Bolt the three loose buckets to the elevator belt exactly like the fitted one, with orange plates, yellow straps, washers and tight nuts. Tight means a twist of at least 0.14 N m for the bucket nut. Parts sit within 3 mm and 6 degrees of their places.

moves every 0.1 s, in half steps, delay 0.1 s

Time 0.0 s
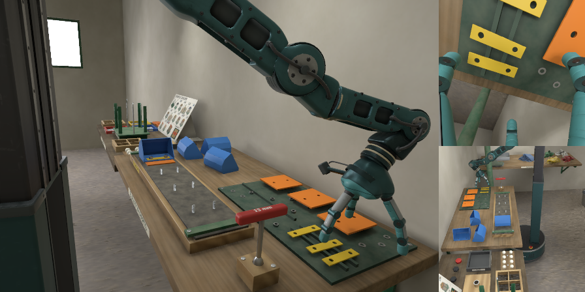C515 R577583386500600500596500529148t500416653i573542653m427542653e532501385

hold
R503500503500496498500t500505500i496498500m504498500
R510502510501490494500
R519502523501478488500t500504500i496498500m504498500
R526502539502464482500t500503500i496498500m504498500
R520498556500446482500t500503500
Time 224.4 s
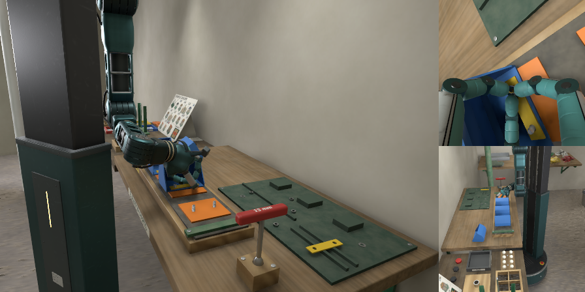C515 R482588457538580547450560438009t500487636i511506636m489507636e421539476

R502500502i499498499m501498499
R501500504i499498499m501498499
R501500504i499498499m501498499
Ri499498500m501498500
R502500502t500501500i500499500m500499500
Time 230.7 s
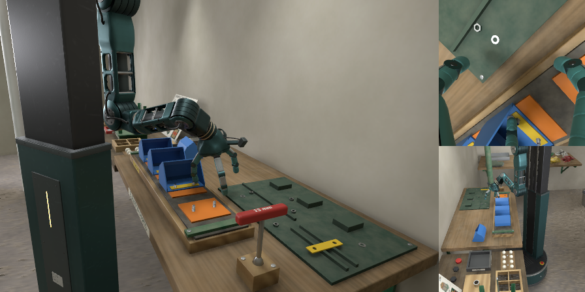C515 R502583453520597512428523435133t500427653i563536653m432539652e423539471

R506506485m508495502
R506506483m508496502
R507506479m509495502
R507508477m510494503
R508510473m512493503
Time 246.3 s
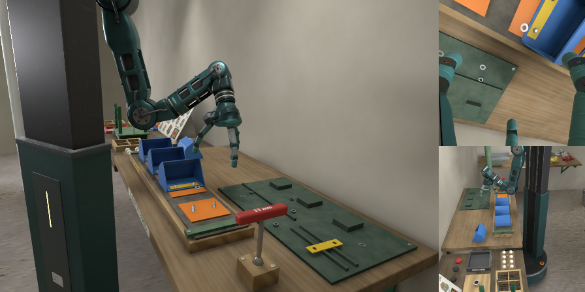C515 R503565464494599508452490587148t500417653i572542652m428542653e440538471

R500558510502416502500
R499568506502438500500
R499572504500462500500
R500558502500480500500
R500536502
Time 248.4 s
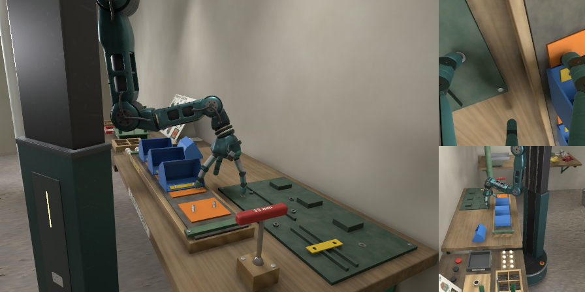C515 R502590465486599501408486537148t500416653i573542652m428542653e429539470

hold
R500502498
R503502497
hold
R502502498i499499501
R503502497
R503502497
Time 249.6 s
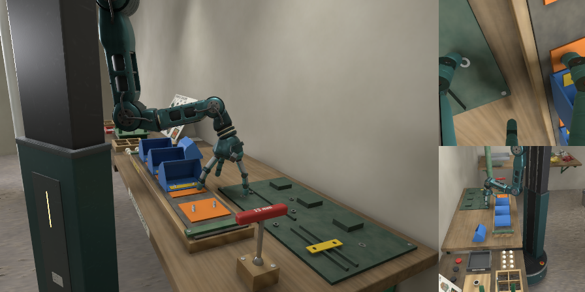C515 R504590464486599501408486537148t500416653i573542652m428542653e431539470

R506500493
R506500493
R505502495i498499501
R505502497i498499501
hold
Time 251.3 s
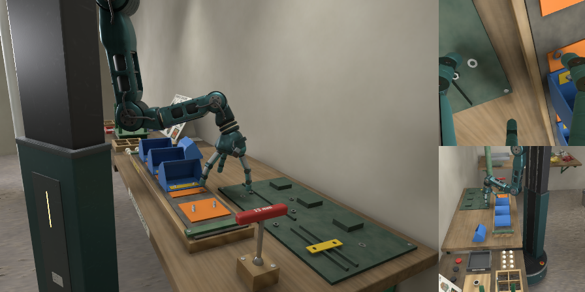C515 R506586462486599502408486537145t500419653i570540652m429541653e433539470

Rt500510500i490494500m509495500
Rt500507500i490494500m509495500
Rt500505500i490494500m509495500
Rt500505500i490494500m509495500
Rt500506500i490494500m509495500
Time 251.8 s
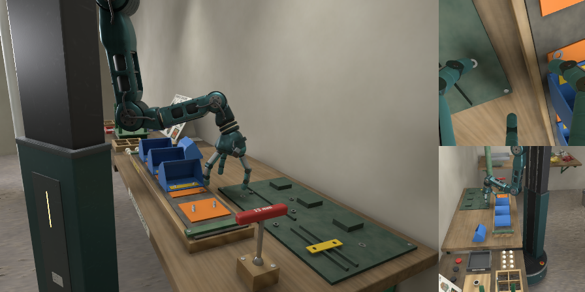C515 R506586462486599502408486537115t500432653i555532652m443533653e433539470

Rt500508499i490494500m509495499
Rt500508500i490494500m509495500
Rt500509500i490494495m510494500
Rt500509500i490494490m510494496
Rt500509500i490494486m510494492
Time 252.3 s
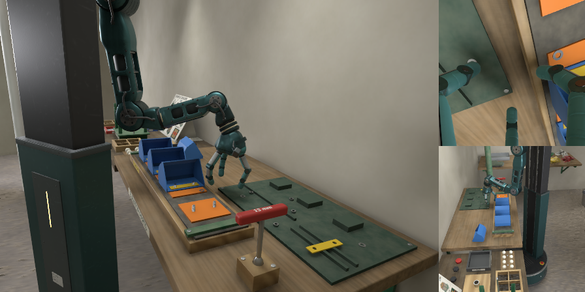C515 R506586462486599502408486537085t500443653i539523651m456525653e433539470

Rt500509500i490494489m510494487
Rt500511493i490494494m510494488
Rt500512489i490495498m510494492
Rt500512486i495497499m509495496
Rt500512490i495497499
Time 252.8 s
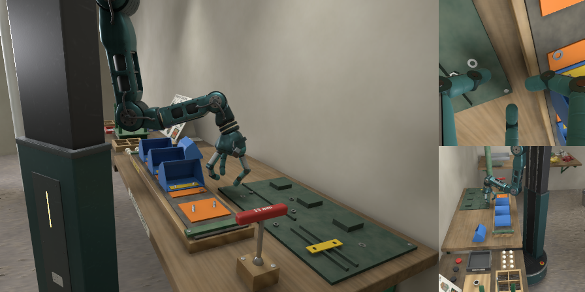C515 R506586462486599502408486537047t500461646i523513637m473515638e433539470

Rt500509495i496498500m505497500
Rt500506498m504497500
Rt500505499i498499500m504498500
Rt500504500
Rt500506500
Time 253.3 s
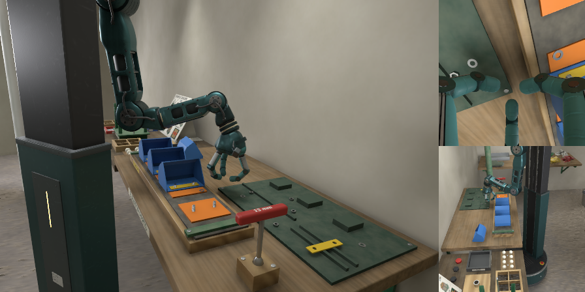C515 R506586462486599502408486537028t500474636i517510637m482511637e433539470

Rt500504498i495497497m505497497
Rt500501500i499500500m501500500
Rt500502499i497498498m503498498
R500498500t500501501i502501501m498501501
R498488500m498501501
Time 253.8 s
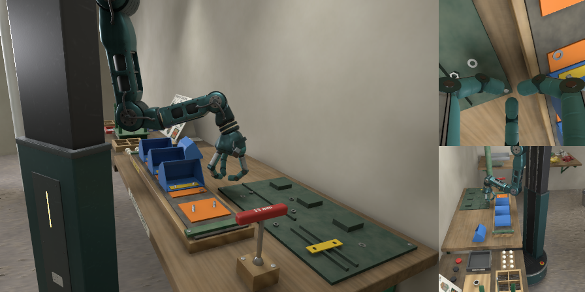C515 R506586462486599502408486537019t500480636i515508635m485508635e433539470

R497476497500504498500
R486464489499518496500
R470460479497536495500
R452478467494556490500
R442502456492572488500
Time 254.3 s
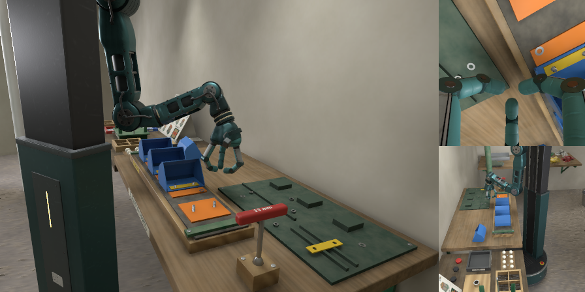C515 R500578457492600502420492560022t500481636i516509636m483510636e427539470

R442520458492570488500
R453526465494556490500
R472526477495536495500
R486524489497518497500
R495514497498506500500
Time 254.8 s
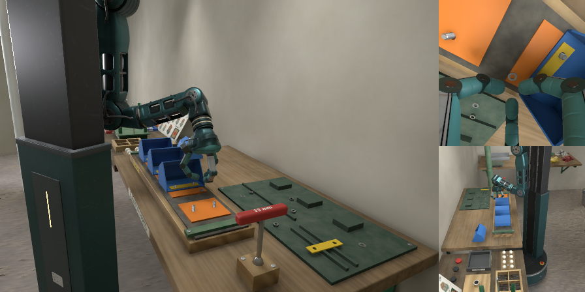C515 R489583449500600500453500588022t500481636i516510636m483510636e417539471

R498504500500502500500
hold
hold
R502510500
R502520502
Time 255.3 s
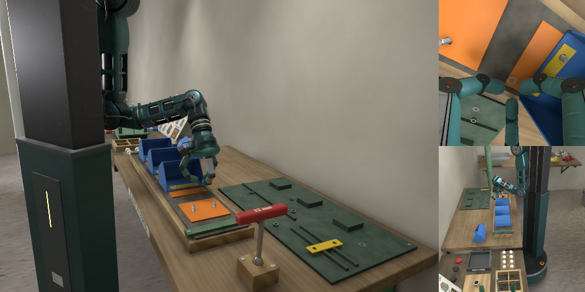C515 R489585449501600500455500589022t500481636i516509636m483510636e416539471

R502528502500500502500
R500532500
R500524500
R498514500
R500506500
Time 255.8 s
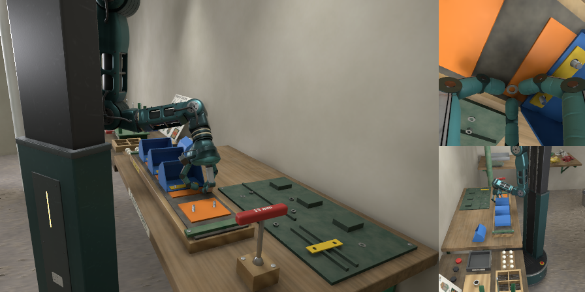C515 R489592449500600500455500589022t500481636i516510636m483510636e416539471

hold
R500502500t500503500i498499500m502499500
Rt500505500i496498500m504498500
Rt500505500
Rt500504500i496498500m504498500
Rt500504500i496498501m504498501
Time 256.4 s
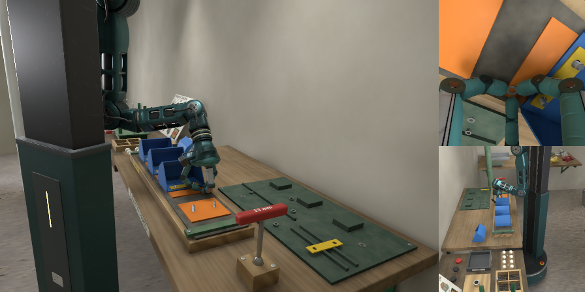C515 R489592449500600500455500589013t500486636i513508636m487508636e416539471

Rt500504500m504498501
Rt500500499i499500500m501500500
Rt500501498i498499498m502499498
hold
hold
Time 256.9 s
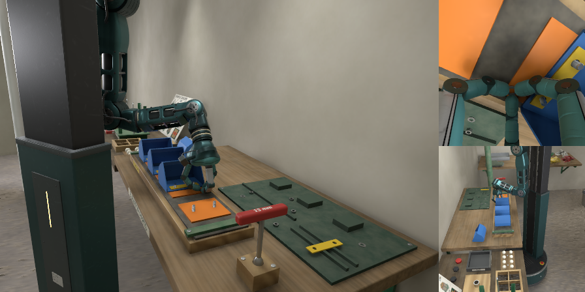C515 R489592449500600500455500589010t500487636i512507636m488507636e416539471

R500502500
hold
hold
R500494500
R500484500
R502468500
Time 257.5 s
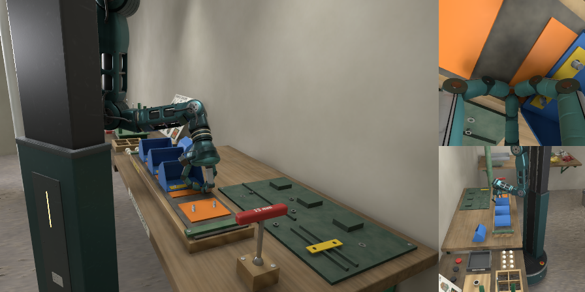C515 R489592449500600500455500589010t500487636i512507636m488507636e416539471

R505456503502502500500
R512440511506510501500
R522432521508516500500
R538442533512526503500
R551458545514538503500
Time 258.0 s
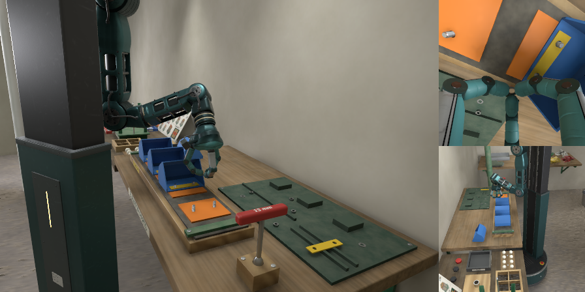C515 R492578452500600503461497592010t500487636i512507636m488507636e422539471

R560482551514542503500
R564502552510542502500
R567514546504538499500
R568522542501532494500
R566530542499530494500
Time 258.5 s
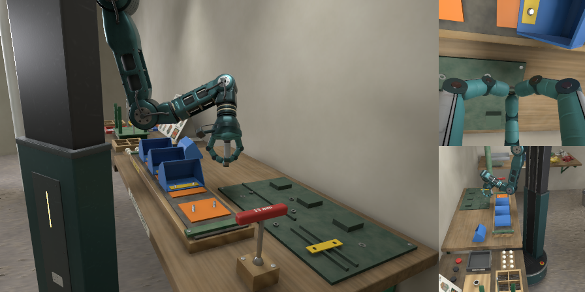C515 R508574465502599512496488599010t500487636i512507636m488507636e444537472

R562536543497530495500
R557542548497532497500
R549548548496534501500
R533554544493536505500
R514556536490534510500
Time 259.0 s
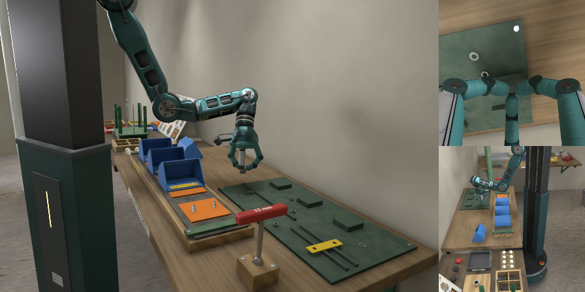C515 R524585477507599508526491596010t500487636i512507636m488507636e460531477

R495548521491526512500
R486536507494516509500
R487526501499508506500
R494516501t500501500
Rt500501500i499500500m501500500
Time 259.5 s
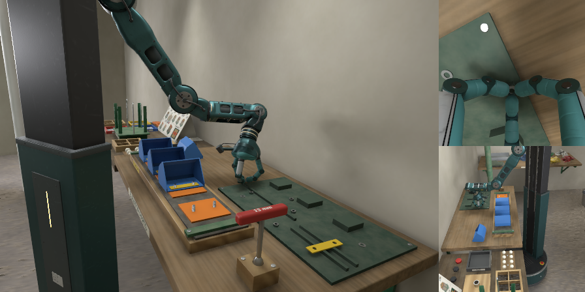C515 R524597482500600500545500589010t500487636i512507636m488507636e470525482

Rt500499500i501500500m499500500
R500500500t500498500i501501500m499501500
Rt500497500i502501500m498501500
Rt500497500i503502500m498501500
Rm498501500
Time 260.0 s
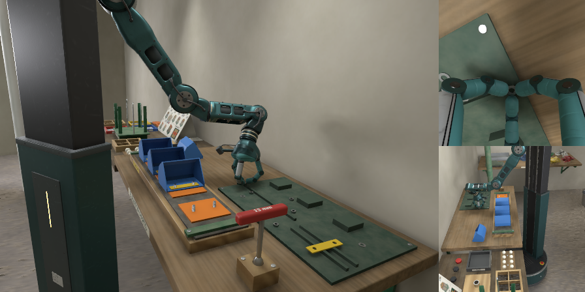C515 R524597482500600500545500589013t500485636i513507636m487507636e470525482

R500500500
hold
R500502500
R500504500t500503500i498499500m502499500
Rt500505500i496498500m504498500
Rt500505500
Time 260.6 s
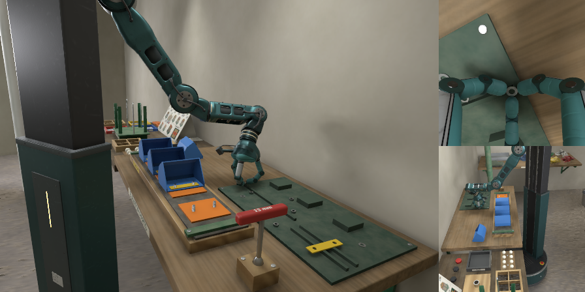C515 R524598482499600500545500589015t500485636i514508636m486508636e470525482

Rt500505500i496498500m504498500
Rt500501499i499500499m501500499
Rt500502498i498499498m502499498
hold
hold
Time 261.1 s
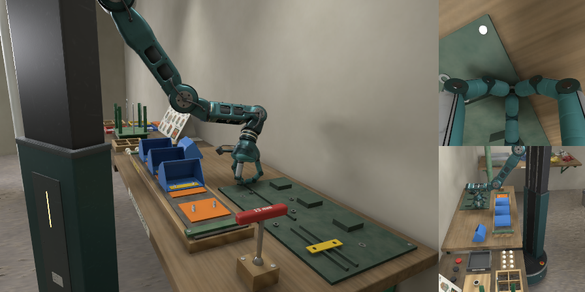C515 R524598482500600500545500589010t500487637i512507636m488507636e470525482

R502492500
R504482501500500498500
R516474500505504489500
R528470496511512478500
R534464487520530466500
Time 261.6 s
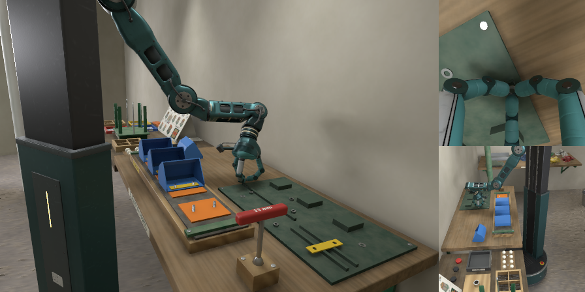C515 R526595482503600502546497589010t500487637i512507636m489507636e469526481

R533460481527548455500
R526460475533562456500
R518462473536572461500
R511464472538578468500
R500468471541580474500
